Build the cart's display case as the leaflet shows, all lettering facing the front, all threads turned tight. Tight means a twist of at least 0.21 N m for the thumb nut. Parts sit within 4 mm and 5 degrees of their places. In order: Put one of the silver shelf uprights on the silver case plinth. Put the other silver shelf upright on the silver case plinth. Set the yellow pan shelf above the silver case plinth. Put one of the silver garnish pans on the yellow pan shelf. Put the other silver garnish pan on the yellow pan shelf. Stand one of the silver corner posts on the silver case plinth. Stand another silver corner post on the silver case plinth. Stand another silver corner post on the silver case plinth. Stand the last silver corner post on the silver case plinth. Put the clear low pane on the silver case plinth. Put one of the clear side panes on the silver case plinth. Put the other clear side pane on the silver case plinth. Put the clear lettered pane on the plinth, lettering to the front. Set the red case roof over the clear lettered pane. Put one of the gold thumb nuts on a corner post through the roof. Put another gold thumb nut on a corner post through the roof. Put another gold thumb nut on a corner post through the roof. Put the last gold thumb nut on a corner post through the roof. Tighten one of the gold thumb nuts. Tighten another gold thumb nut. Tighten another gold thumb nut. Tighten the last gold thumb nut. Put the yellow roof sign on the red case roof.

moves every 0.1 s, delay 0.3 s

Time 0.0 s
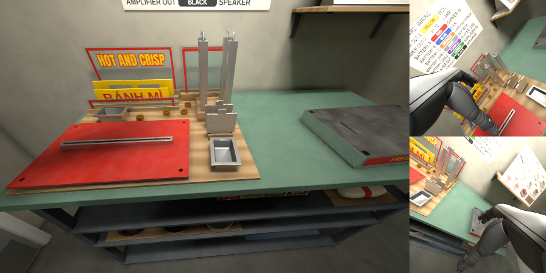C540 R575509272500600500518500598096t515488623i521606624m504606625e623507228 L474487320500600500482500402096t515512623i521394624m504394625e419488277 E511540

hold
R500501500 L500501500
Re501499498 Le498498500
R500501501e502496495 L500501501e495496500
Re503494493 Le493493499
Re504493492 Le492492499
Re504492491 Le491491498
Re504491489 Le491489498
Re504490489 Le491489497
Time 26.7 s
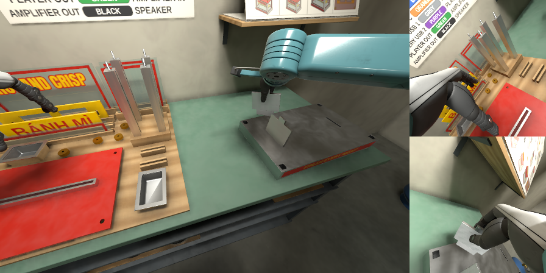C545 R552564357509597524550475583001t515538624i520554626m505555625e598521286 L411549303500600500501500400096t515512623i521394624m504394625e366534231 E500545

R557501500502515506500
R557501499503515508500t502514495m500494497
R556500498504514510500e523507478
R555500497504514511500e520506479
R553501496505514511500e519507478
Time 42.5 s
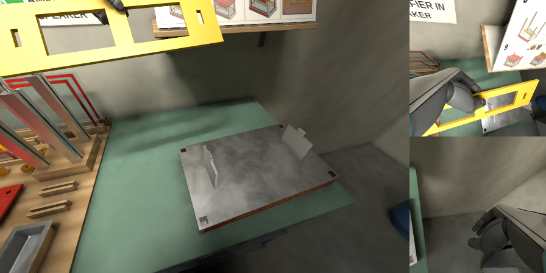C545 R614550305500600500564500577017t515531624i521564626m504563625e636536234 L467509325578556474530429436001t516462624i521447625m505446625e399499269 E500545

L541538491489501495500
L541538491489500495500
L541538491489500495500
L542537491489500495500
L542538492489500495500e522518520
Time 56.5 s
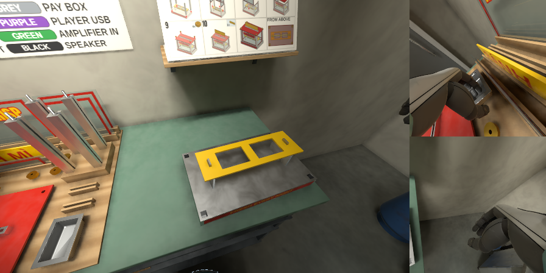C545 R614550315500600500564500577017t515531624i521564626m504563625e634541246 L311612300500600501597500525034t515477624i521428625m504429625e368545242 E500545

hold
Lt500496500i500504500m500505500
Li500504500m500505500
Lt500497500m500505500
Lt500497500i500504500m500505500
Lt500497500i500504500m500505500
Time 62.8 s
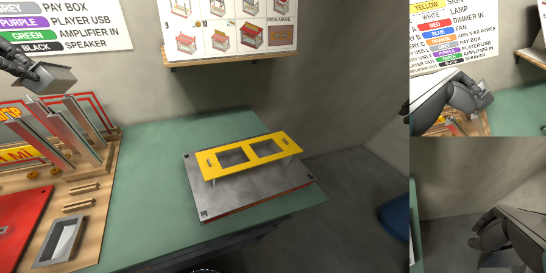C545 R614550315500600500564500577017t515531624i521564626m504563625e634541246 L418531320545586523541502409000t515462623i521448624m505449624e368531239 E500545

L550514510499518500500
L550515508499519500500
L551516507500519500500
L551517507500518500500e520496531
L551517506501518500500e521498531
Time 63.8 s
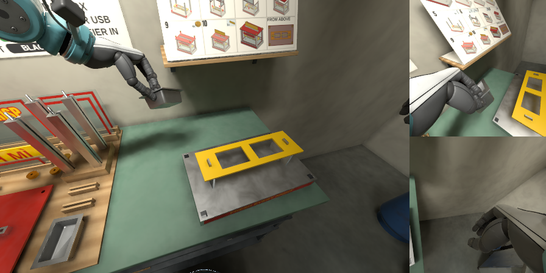C545 R614550315500600500564500577017t515531624i521564626m504563625e634541246 L472547328547587487473500404000t515462623i520448625m505449624e384526271 E500545

L548521497508517499500
L546521496510516498500
L543521495512514498500e525511516
L540520494513513498500e525510514
L537518493514513498500e523512512
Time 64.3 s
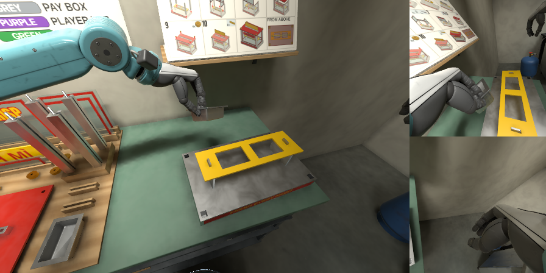C545 R614550315500600500564500577017t515531624i521564626m504563625e634541246 L499558328541589481443509418000t515462623i520448625m505449624e400531287 E500545

L535519493514512497500e521513510
L533518494515511497500
L531517493515510497500
L528517493516509497500
L526516493516509497500
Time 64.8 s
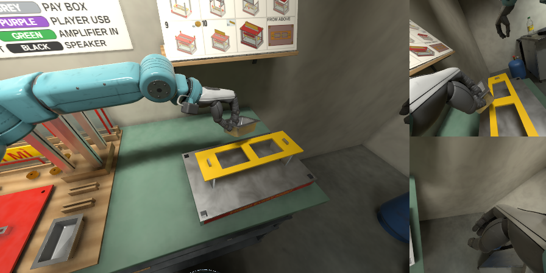C545 R614550315500600500564500577017t515531624i521564626m504563625e634541246 L521569325541591493425529440000t515462623i520448625m505449624e413537294 E500545

L523514493514508497500
L519512495511506497500
L513509496508504498500
L508505497505503499500i500509496m499507495
L503502499
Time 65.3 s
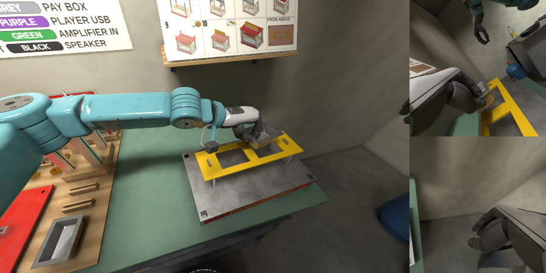C545 R614550315500600500564500577017t515531624i521564626m504563625e634541246 L536578323545589511419546464000t515462623i520448625m505449624e423546297 E500545

hold
hold
hold
hold
L500501500498503504500
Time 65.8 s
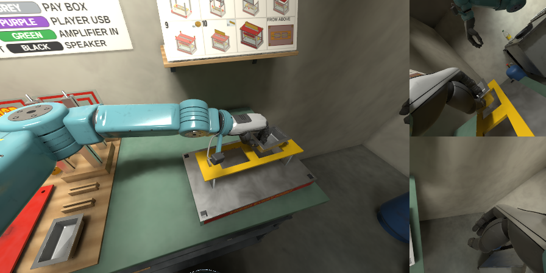C545 R614550315500600500564500577017t515531624i521564626m504563625e634541246 L540581322547587516418550472000t515462623i521448625m503449623e425550298 E500545

L501503500496506508500
L501505500496507508500
L500509500497506507500e512478501
L500513500498503504500e508492501
L500514500e504503501
L500510500t498487495m502506496
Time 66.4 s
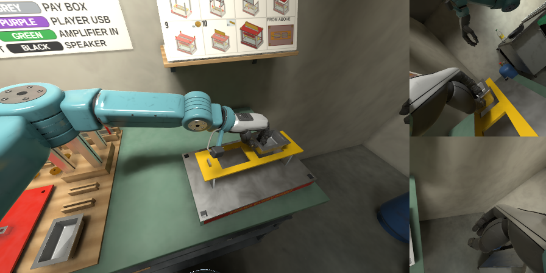C545 R614550315500600500564500577017t515531624i521564626m504563625e634541246 L540582321541591509412541476000t515462623i521448625m503449623e428540299 E500545

hold
L500502500
hold
R498501501500499500500t500497500i500502500m500503500 Lt499491497i499507497m500506497
R487505501500493501500t500492500i500508500m500508500 Lt499497499i500503499m500502499
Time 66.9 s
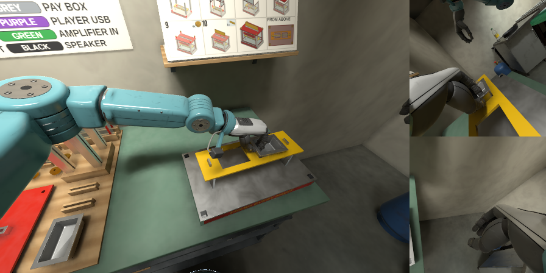C545 R614550315500600500564500577017t515531624i521564626m504563625e634541246 L540587321538592506410538478000t515462623i521448625m504449623e431538299 E500545

R474509502499486501500t500487500i500513500m500513500 Lt500501500i500499500m500499500
R468510502499482501500t500483500i500517500m500517500 Lt500502500i500499500m500499500
R466511502498481502500t500481500i500518500m500518500 Lt500501500i500501499m500501499
R466511501498481502500t500481500i500518500m500518500 Li500501499m500500499
R465510500498481502500t500481500i500518500m500518500 L499499500t499505500i500497499m500497499
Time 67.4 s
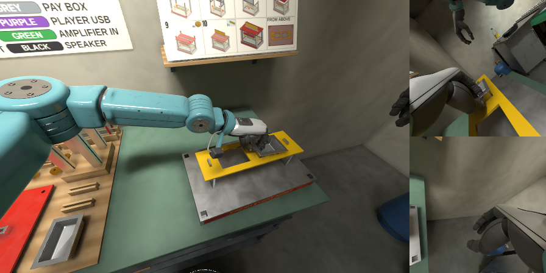C545 R608552315499600499555501583031t515524624i521570626m504570625e634541246 L540587321538593506410538477000t515462623i521447625m505447624e431538299 E500545

R464510500499481502500 L494487499t499514501i500487500m500487500
R464510500499481501500 L487473498499500501500t500519501i500482500m500483501
R463510499498481501500 L475466497498499502500t500515501i500486500m500488501
R463510499498482502500 L465469496497497504500t501504500i500495500m499495501e470475490
R462510499498482502500 L457474495496495506500t500497501i500501501
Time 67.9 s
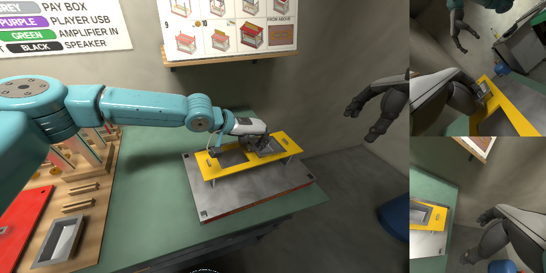C545 R590557315498600496523505597086t515496625i521598626m504597625e633544250 L539585321537593506410538477010t515467623i521442624m505443623e429537299 E500545

R462509498498481501500 L453478493496494506500
R462510498498481501500 L450483493496494505500t500497500
R462510497499481501500 L449485493497494505500e460490478
R462510496499481502500 L449486492497494505500e462489475
R462510495499482502500 L449488491497494505500e462493473
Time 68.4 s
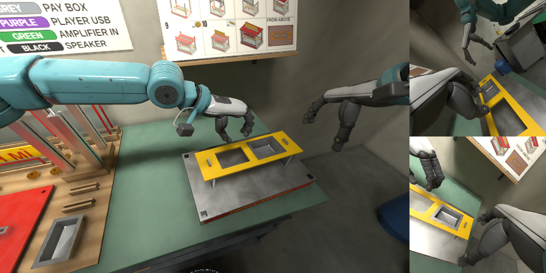C545 R569563314498600492488508599090t515494625i521599626m504599625e628548261 L519570319530595503409530470031t515477625i521430626m504431625e413526293 E500545

R461511494499482501500 L448489491497494505500e464496470
R461511493499481501500 L447490491497493505500
R461511492499481501500 L448490490498493505500
R462512491500481501500 L448491489498493505500
R462512490500482502500 L448491489498492505500
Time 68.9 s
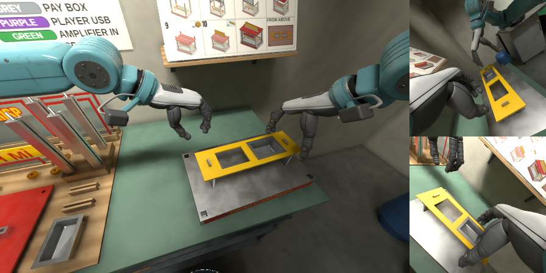C545 R549569311500599489455510589090t515494625i521599626m504599625e620553272 L492563314522598501412520458029t515475624i521431626m504431625e392522278 E500545

R461513489500482502500 L448491489498492505500
R461513488501481502500 L448492489498492504500
R461513487501481502500 L448492488499492504500
R461514487501481501500 L448492487499492505500
R461515486501482501500 L448492487499492505500
